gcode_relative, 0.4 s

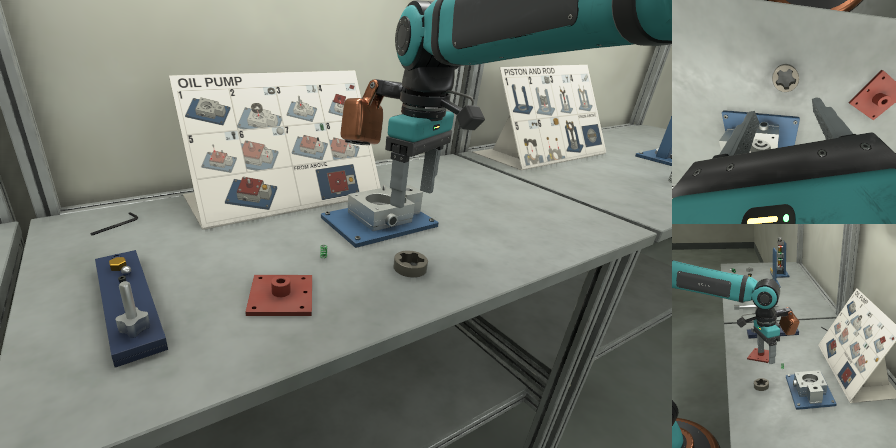R 426 -240 134, 0 0 -100, 0 100 0, 76. Camera 120 297 375, 59 -67 -45, -74 -67 3

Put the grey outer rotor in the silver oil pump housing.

G91 G1 X-9.2 Y4.3 Z-60.2
